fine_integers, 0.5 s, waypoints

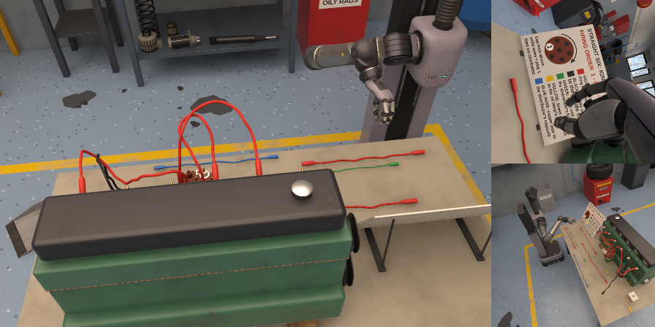R 433 -318 238, 32 -14 -94, 83 52 20, 3, tips 17 32 105, 18 66 106, 4 29 64, -11 66 102. Base. Camera 1403 -748 1102, -69 2 -72, 7 100 -4
43272,-31849,23756,13872,24220,523,259,1690,3230,10485,1808,6589,10590,437,2910,6414,-1064,6601,10190,0,0,0

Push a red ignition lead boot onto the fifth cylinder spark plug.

43383,-31890,23666,13877,24240,520,249,1710,3251,10480,1804,6609,10592,439,2870,6454,-1061,6621,10193,-283,1463,-1
